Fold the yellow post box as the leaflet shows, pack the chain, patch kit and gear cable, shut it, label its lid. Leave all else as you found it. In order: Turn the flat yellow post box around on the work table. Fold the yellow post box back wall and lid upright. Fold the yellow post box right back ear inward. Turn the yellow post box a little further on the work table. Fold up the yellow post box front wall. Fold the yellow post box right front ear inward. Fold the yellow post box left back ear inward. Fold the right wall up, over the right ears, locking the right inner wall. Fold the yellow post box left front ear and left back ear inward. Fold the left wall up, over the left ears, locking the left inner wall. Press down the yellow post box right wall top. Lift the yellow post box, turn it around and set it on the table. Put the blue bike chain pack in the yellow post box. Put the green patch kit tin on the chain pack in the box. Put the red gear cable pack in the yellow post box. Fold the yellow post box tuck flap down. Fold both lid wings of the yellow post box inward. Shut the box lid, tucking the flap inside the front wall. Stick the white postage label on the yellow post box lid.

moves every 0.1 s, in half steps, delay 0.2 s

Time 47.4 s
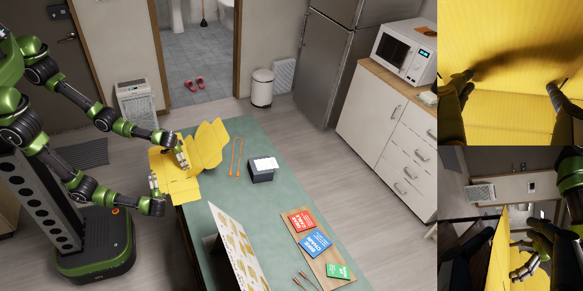C544 R414804499470500595500400500054t500464645i512535647m488535646e347769458 L449805538529596505472503596123t500571645i512431647m488431647e358739546

Li500499500
hold
R502500499
R503484501499500496500
R505464502498500490500
R510442505498500484500
R515430507499500479500 Lt500497501
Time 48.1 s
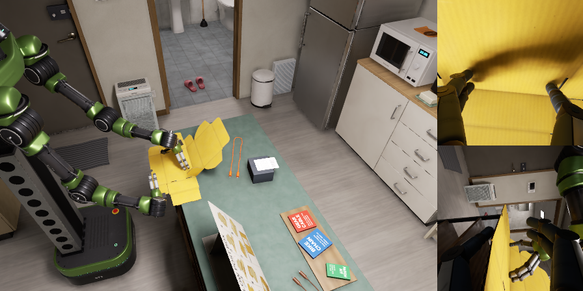C544 R414801499470501596498400500055t500463645i512535647m488535646e346770458 L449805538529596505472503596122t500571645i512431647m488431647e358739546

R527426509500500477500
R538430516500500477500t500504500
R554446520497502480500t500506500 L494532500507500502500
R565466527490502484500t500507500
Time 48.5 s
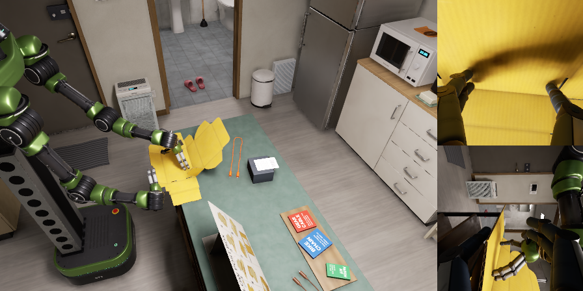C544 R417790500471506596485401501059t500459646i512535647m488535646e346770459 L449805538529596506471503596122t500570645i512431647m488431647e358739546

R571490529481504488500t500508499
R569506532472506489500t500507499
R558518530472506489500
R545522524477504489500 Lt500496501
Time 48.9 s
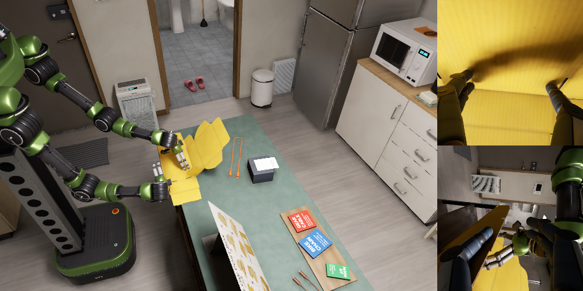C544 R426786504473514595479403509054t500464645i512535647m488535646e353767460 L449805538529596506471503596122t500570645i512431647m488431647e358739546

R514518510493500494500 Li500502501
R486512492511496502500t500497501 Li500503501
R464514466521494511500t500496501
R457524446520494518500t500495501 Lt500497502i500504502
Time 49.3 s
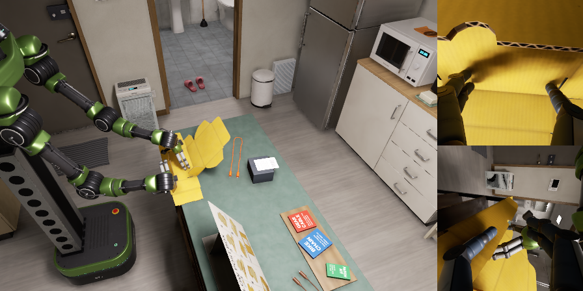C544 R432789506477526594475405520049t500469645i512535647m488535646e355766461 L450804538530595505471504595123t500570645i512428646m488431647e358738546

R469528428506496521500t500494500 Li500505502
R488528421492498520500t500495500
R508522423483500517500t500496500 Li500505502
R516518432480502514500t500499500 Li500506502
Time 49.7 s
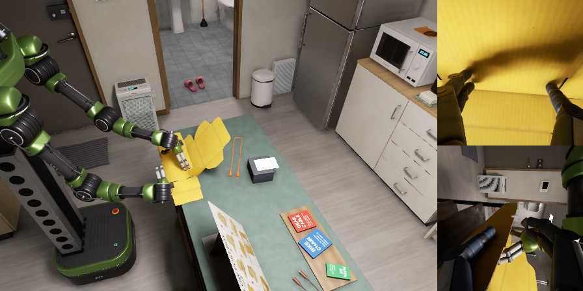C544 R425792497472516595485402512054t500464646i512535647m488535646e353767457 L450805538529595507470502596123t500571646i512429646m488431647e358738545

R515512454t500501500 Lt500496501i500506503
R509506478491500503500
Lt500495501
R500500500 Li500507503
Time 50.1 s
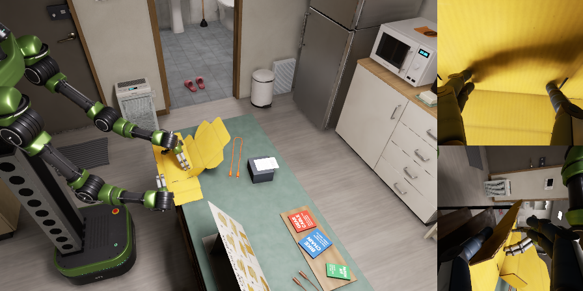C544 R428795486472523593492403522055t500463646i512535647m488535646e358765455 L450805538529595506471503596124t500571646i512429646m488431647e358738546

hold
Li500508503
hold
Lt500495502i500509503
R499502503
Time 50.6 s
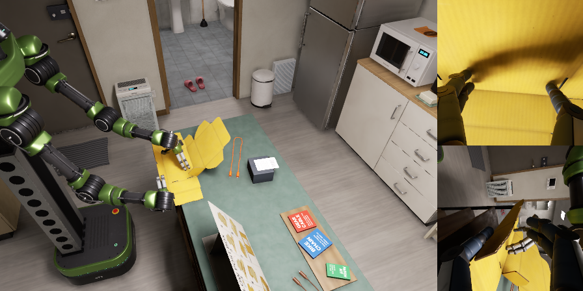C544 R428795486472524593492403523055t500463646i512535647m488535646e358765455 L450805538529595506471503596123t500571645i512429646m488431647e358738546

Li500510503
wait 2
R520492501498498501500 Lt500494502i500510503
R539486503496498500500
R556480513494496500500 Li500511503
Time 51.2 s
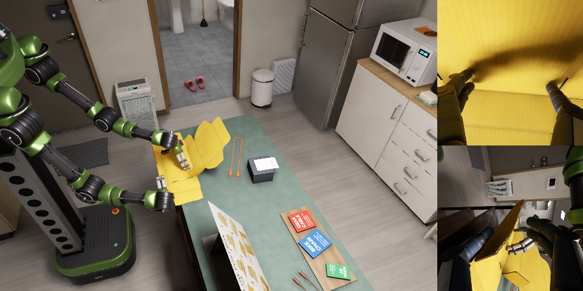C544 R428795486471524593492403523055t500463646i512535647m488535646e358765455 L450805538529595506471503596124t500571645i512430646m488431647e358738546

R560478525491496499500 Lt500493502
R558476541491498499500
R550478554490500497500
R533484567492500496500 Lt500493503i500512504
